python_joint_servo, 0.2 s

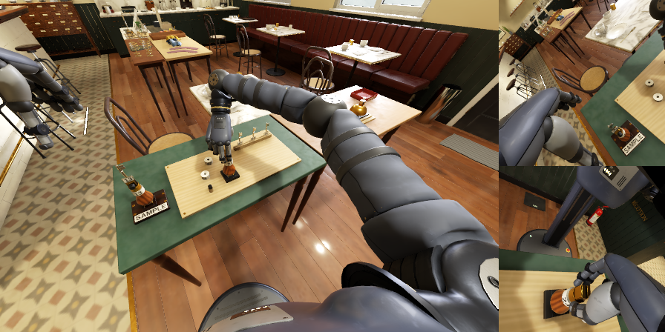R joints 91 14 -90 55 125 -108 -114, 536 -74 943, -1 1 -100, -94 33 1, 24, tips 15 24 125, 24 62 126, 7 65 125, -10 40 66, -21 39 60. L joints 116 55 -73 114 87 -100 59, 468 217 1174, 0 0 -100, -100 0 0, 96, tips 15 12 123, 21 -106 124, 4 -106 125, -13 -107 122, -28 -104 102. Torso joints 626. Base. Camera 125 -24 1337, 64 -20 -74, -30 -95 0
right.servo_j([1.588, 0.246, -1.569, 0.967, 2.175, -1.881, -1.981])
right.gripper.move(0.024)
right.move_thumb(0.015, 0.024, 0.125)
right.move_index(0.024, 0.062, 0.126)
right.move_middle(0.007, 0.065, 0.125)
right.move_ring(-0.010, 0.040, 0.066)
right.move_little(-0.021, 0.039, 0.060)
left.servo_j([2.023, 0.952, -1.279, 1.997, 1.523, -1.739, 1.024])
left.gripper.move(0.096)
left.move_thumb(0.015, 0.012, 0.123)
left.move_index(0.021, -0.106, 0.124)
left.move_middle(0.004, -0.106, 0.125)
left.move_ring(-0.013, -0.107, 0.122)
left.move_little(-0.028, -0.104, 0.102)
torso.move(0.626)
base.move(0.000, 0.000, 0.000)

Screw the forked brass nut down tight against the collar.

right.servo_j([1.584, 0.273, -1.560, 0.998, 2.177, -1.838, -1.919])
right.gripper.move(0.007)
right.move_thumb(0.016, 0.034, 0.123)
right.move_index(0.024, 0.061, 0.125)
right.move_middle(0.006, 0.060, 0.124)
right.move_ring(-0.010, 0.040, 0.063)
right.move_little(-0.021, 0.039, 0.058)
left.servo_j([2.023, 0.950, -1.279, 1.997, 1.523, -1.740, 1.026])
